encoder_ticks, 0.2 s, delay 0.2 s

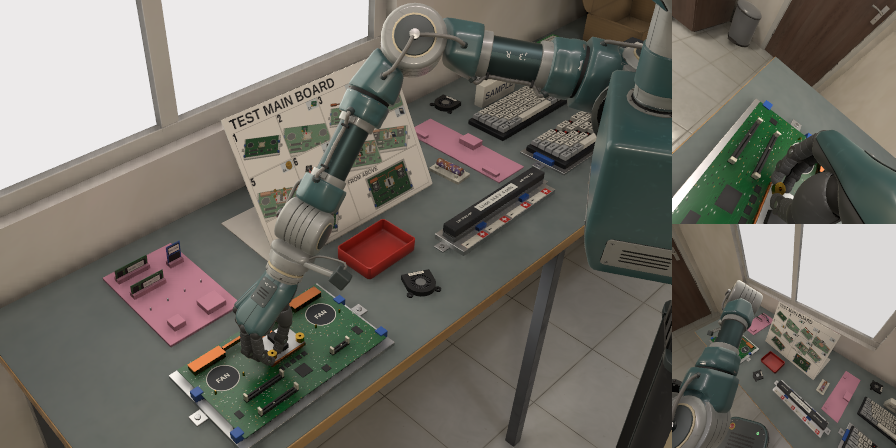R joints 101 -5 -141 79 101 -12 23, 540 160 851, -4 -7 -100, 51 85 -9, 6, tips 14 36 124, 24 57 124, 7 56 124, -9 40 59, -21 40 53. Torso joints 732. Base. Camera 188 949 1802, 23 -75 -63, -96 -29 0
3196,1989,442,2942,3201,1907,2310,6,14,36,124,24,57,124,7,56,124,-9,40,59,-21,40,53,732,0,0,2048

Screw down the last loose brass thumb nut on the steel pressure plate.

3209,1963,440,2978,2835,1821,2870,0,17,49,120,22,53,123,6,52,122,-10,42,56,-21,41,52,732,0,0,2048
